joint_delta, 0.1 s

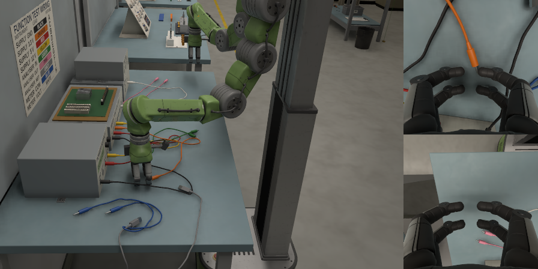R joints 64 -19 61 64 130 135 -25, 254 -545 86, 0 0 -100, -2 100 0, 21, tips 19 -18 130, 18 18 131, -18 18 131, -18 -18 130. L joints 25 4 16 80 136 125 33, 455 368 2, 0 0 -100, -20 98 0, 21, tips 19 19 131, 18 -18 131, -18 -18 131, -18 18 131. Torso joints 810. Base. Camera 354 1445 781, -7 -87 -49, -100 5 5

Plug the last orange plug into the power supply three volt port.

R500500500500500500500501t500500500i500501500m500501500r500500500 L502474531528467552465499t500500500i500501500m500500500r500500500 B500500500
